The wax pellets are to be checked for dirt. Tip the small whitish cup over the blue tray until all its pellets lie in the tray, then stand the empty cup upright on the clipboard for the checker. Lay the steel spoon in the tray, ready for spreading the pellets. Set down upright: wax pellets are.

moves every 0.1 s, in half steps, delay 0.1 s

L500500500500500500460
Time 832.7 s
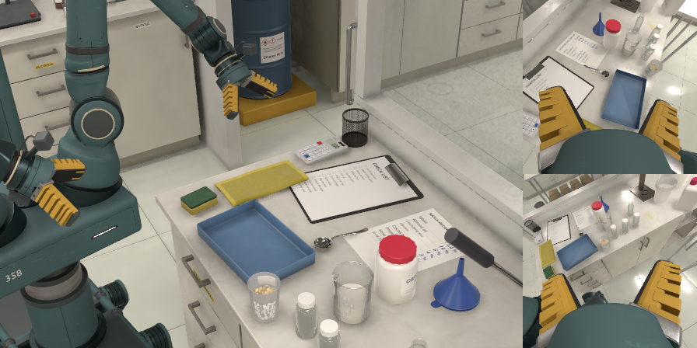C535 R411686503580560510509504401087e303616525 L485706611552567447429500430087e404612618

L500502494502502500460
L501508486502506502460
L504516470506512504500
L507526454508518506500
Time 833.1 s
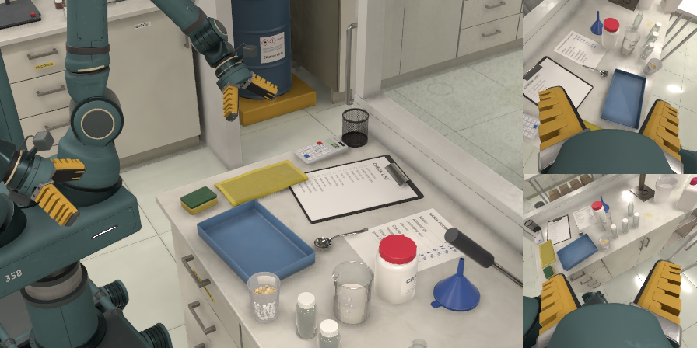C535 R411686503580560510509504401087e303616525 L486707609550568446427500432085e405613619

L508536434512526507460
L509546420515534509500
L510552408517538511500
L510554402517536511500
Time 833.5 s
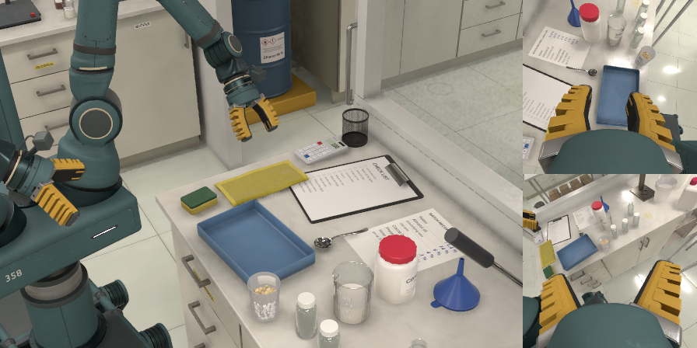C535 R411686503580560510509504401087e302616525 L487715594534576445414501448048e413614620

L510554402515534511500
L510554402513530509500
L510554400512526507500
L512554403510520505500
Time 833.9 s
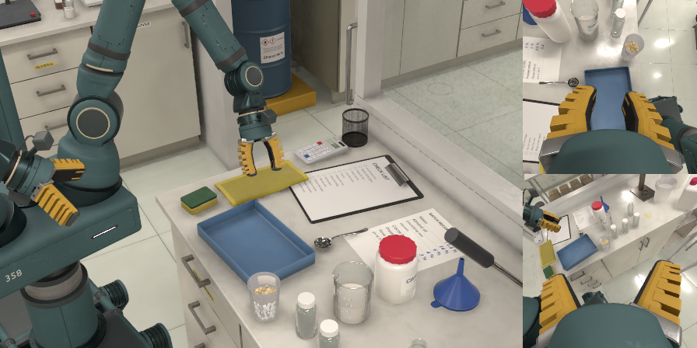C535 R411686503580560510509504401087e302616525 L490727574516584447405499470038e431619620

L510554402508516504500
L510554404506512504500
L510556408506512504500
L509558414506512504500
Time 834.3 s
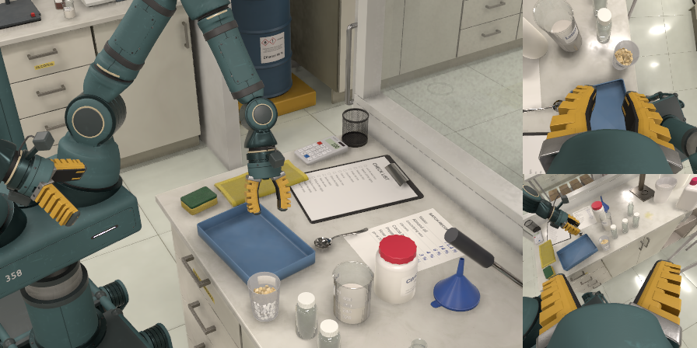C535 R411686503580560510509504401087e302616525 L492738554507587451402497481038e448627614

L508554430506512502500
L505548446504510502500
L504536466504508502500
L503524482
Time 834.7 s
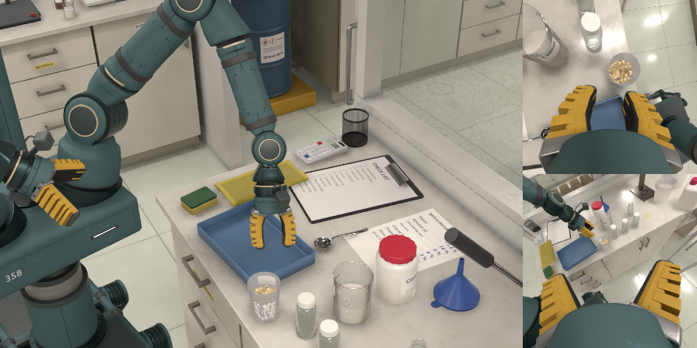C535 R411686503580560510509504401087e302616525 L493749540501589454401495489038e461636602

L500512492502502500500
L500506498500502500500
hold
L500500500
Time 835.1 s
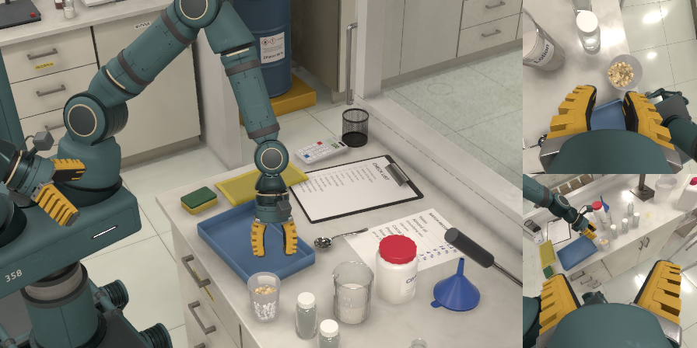C535 R411686503580560510509504401087e303616525 L494751539499589454401495491038e463639599

hold
L500502494
L501506486
L502514470
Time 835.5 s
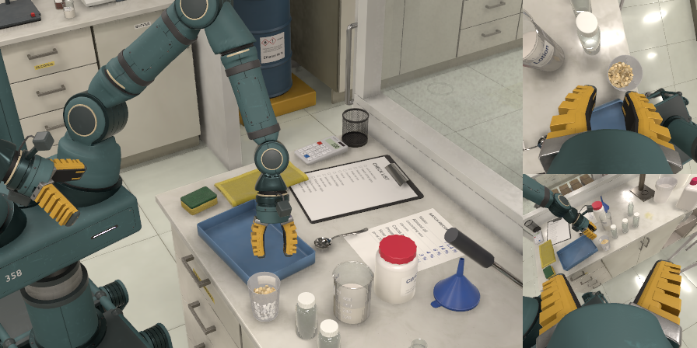C535 R411686503580560510509504401087e303616525 L493752537499589454401495491038e464639598

L505524454
L505534452
L503540458
L502542472
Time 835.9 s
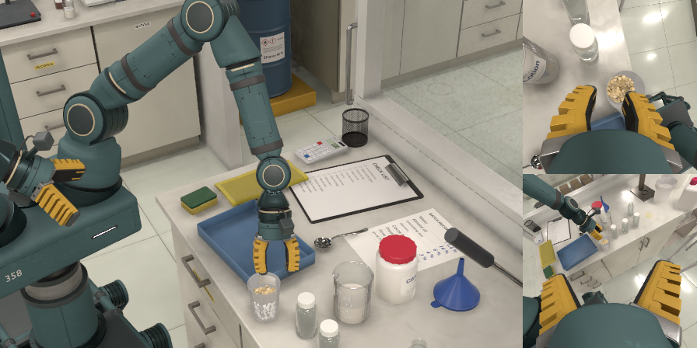C535 R411686503580560510509504401087e303616525 L494758529499589455401494491038e468645591

L503540482
L501536490
L500524494
L500512498
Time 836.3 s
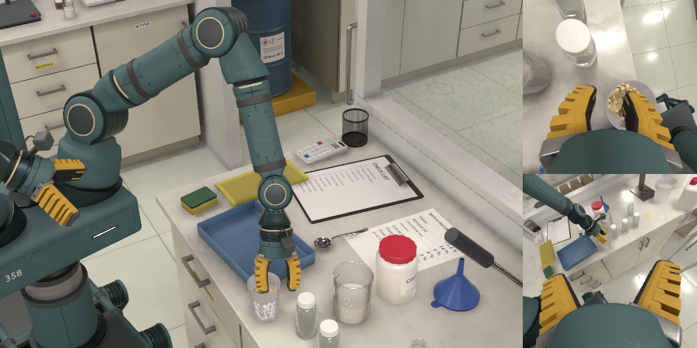C535 R411686503580560510509504401087e302616525 L495765526499589454401494491038e471650588

L500504500
hold
L500500500500498500461
hold
hold
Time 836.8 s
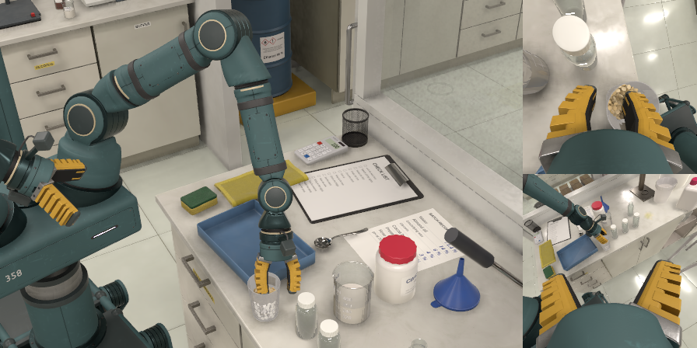C535 R411686503580560510509504401087e303616525 L495766526500589454401495490038e472651588

hold
hold
hold
hold
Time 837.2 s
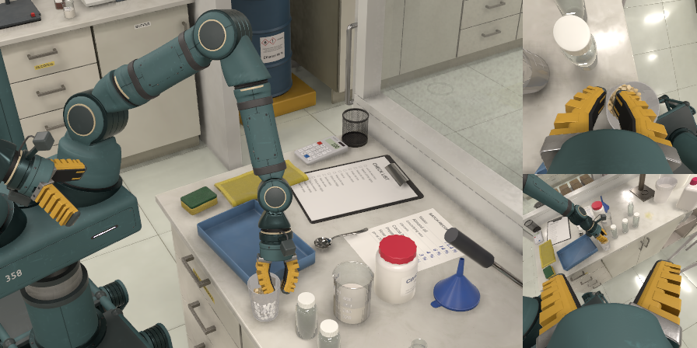C535 R411686503580560510509504401087e303616525 L495766526500589454401495490004e472651588

hold
hold
hold
hold
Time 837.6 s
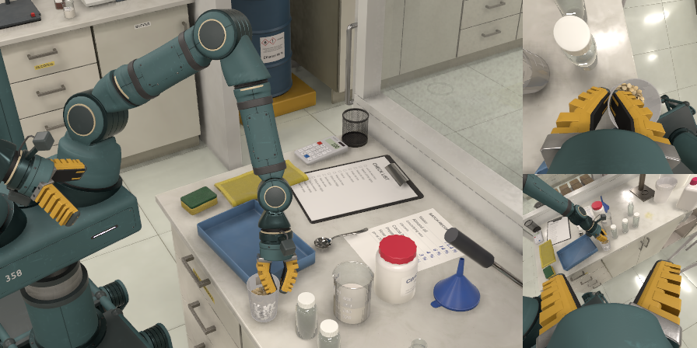C535 R411686503580560510509504401087e303616525 L495766526500589454401495490002e472651588

hold
L500494500
L500482500
L500464500
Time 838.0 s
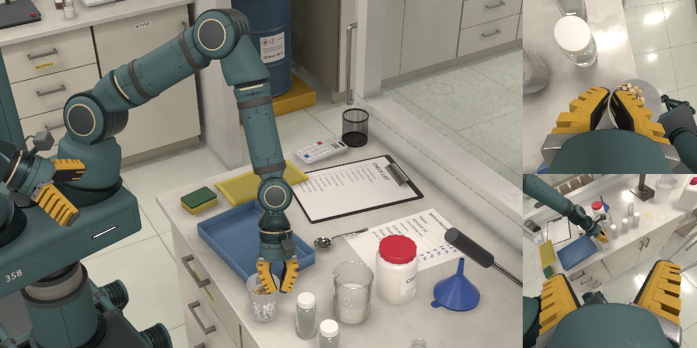C535 R411686503580560510509504401087e303616525 L495765526500589454401495490002e472651588

L500446502500502500500
L497428510500506500500
L497414516500508500500e454442527
L494414530498514496500
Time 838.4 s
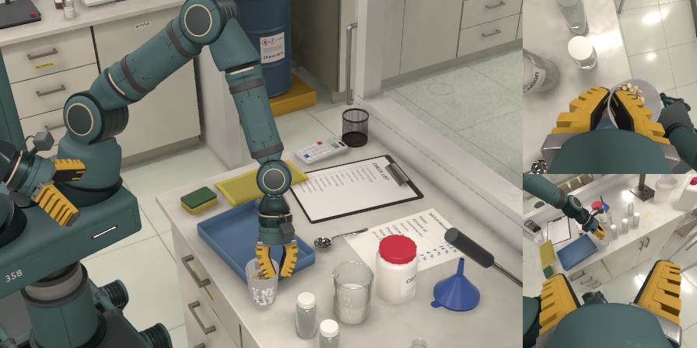C535 R411686503580560510509504401087e303616525 L494753527499589454400495492002e466643589

L494428540498520494500
L491448548497528490500
L491466554497534486500
L490482562495538480500
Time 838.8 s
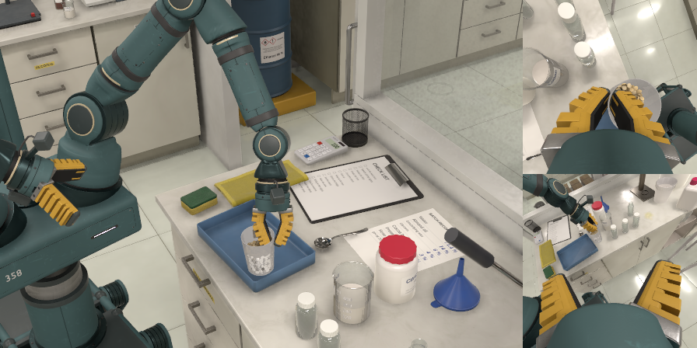C535 R411686503580560510509504401087e303616525 L492739537497588453401503512001e456632602

L490492562493540478500
L488500561491540477500
L488500563493542478500
L490500562493542476500
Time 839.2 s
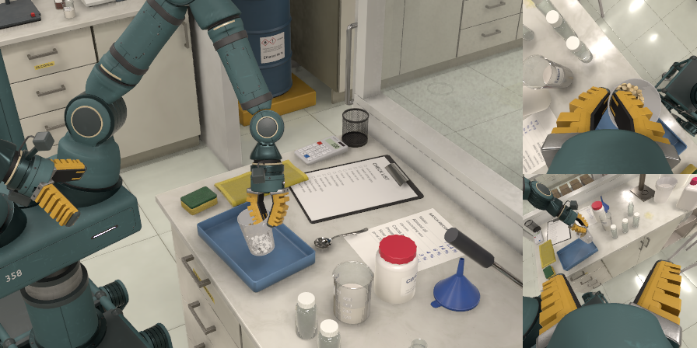C535 R411686503580560510509504401087e303616525 L491738548498586450408518535002e454631610

L490502560491540475500
L491508552490538473500
L491514546488536473500
L494522534486534471500
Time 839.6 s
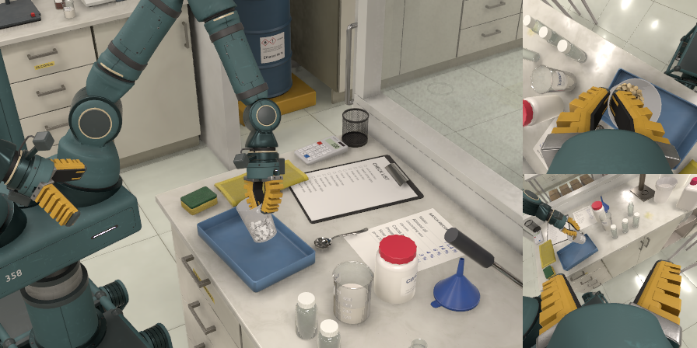C535 R411686503580560510509504401087e303616525 L489739560499584445426536557002e451631620

L497530524482530469500
L497534514478526469500e527562588
L497536510478524469500e528582606
L500532508480520473500e520584597
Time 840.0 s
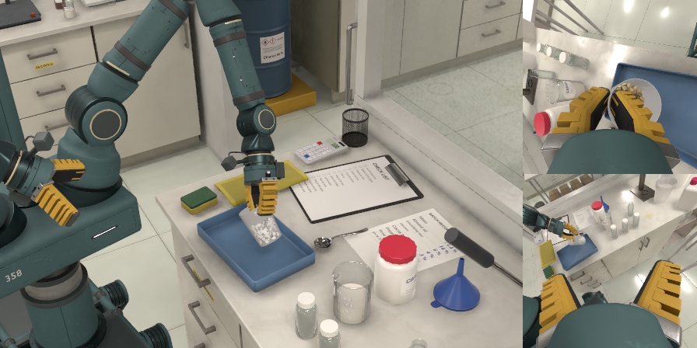C535 R411686503580560510509504401087e303616525 L488746564505574432452561563002e456643639

L500526506483518477500e513576579
L500518502489512483500e507558555
L500510502493508490500e502536534
Le501518514
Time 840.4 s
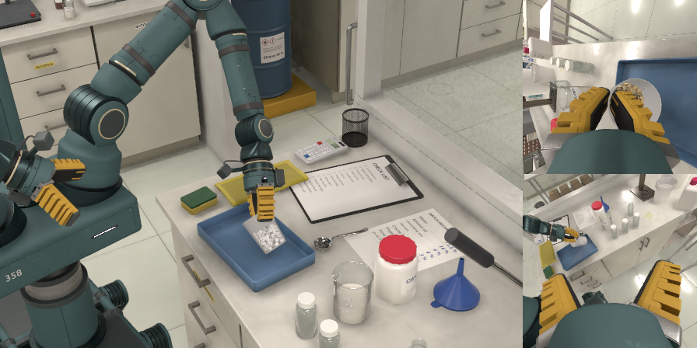C535 R411686503580560510509504401087e303616525 L488750565507567426465571561002e458654650

hold
hold
L500500500
hold
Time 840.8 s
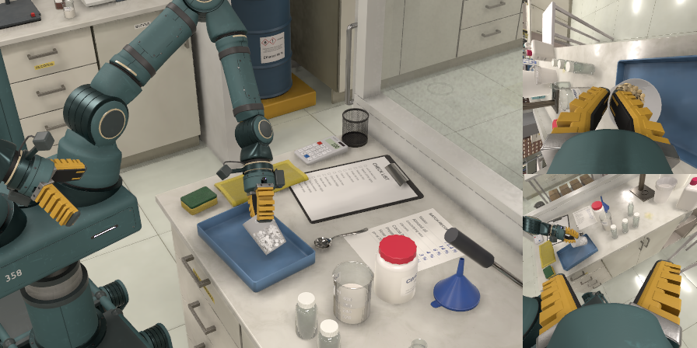C535 R411686503580560510509504401087e303616525 L488751565507566425467572561001e458656652

hold
hold
hold
L498500500496500496500
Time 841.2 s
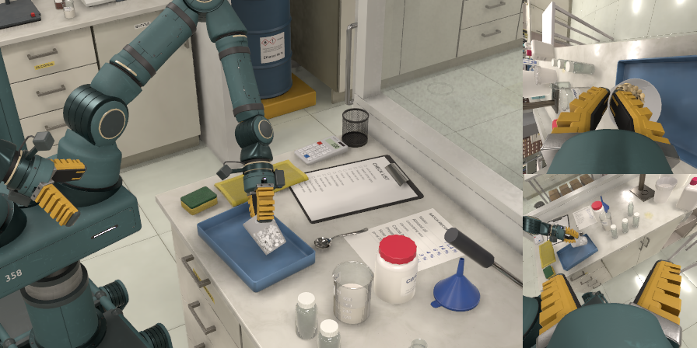C535 R411686503580560510509504401087e303616525 L488751565507566425467572561001e458656652

L494502502493502490500
L490502503487506483500
L490502507481510477500
L487504509476512472500
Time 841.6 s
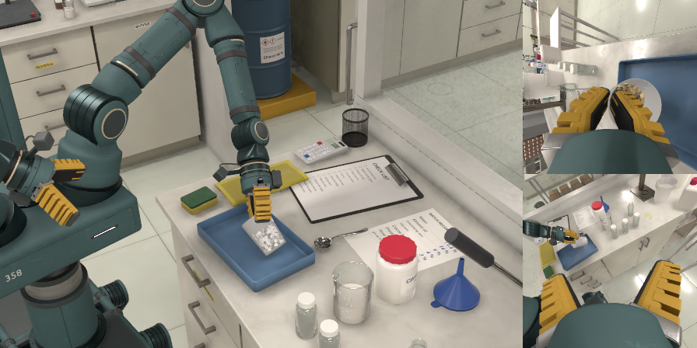C535 R411686503580560510509504401087e303616525 L486751565510561421475578557001e457662659

L485506511472514468500
L483506511470514466500
L483506511472514466500
L483508513474514468500
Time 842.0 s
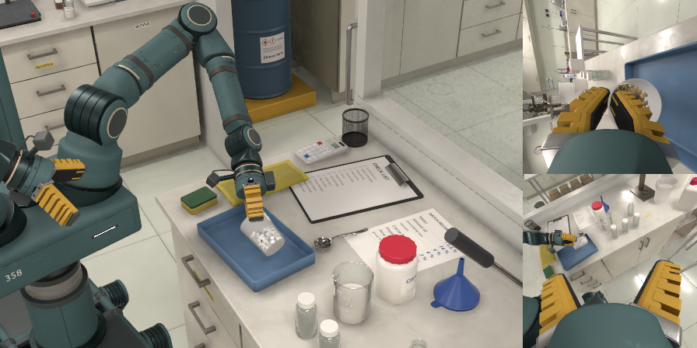C535 R411686503580560510509504401087e303616525 L483752568514541410499591541001e449684675

L485508513474514468500e460576534
L485508513476512470500
L487506511478510475500
L487504513479510477500
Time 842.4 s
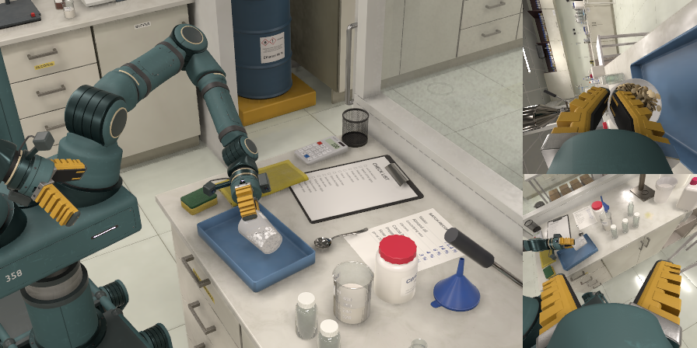C535 R411686503580560510509504401087e302616525 L480754570512520403525594522001e439704683

L489502511479510477500
L489500511481510477500
L489498509483510479500
L491496509485508481500
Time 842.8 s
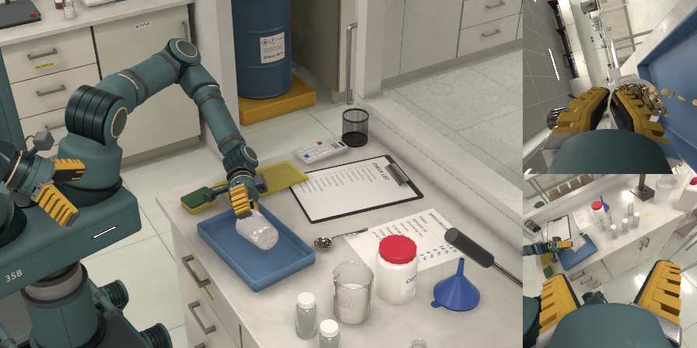C535 R411686503580560510509504401087e302616525 L478754573507506400539592509001e435711684

L493494510485506483500
L495494510487506485500
L496494508487508485500
L494492508487508483500
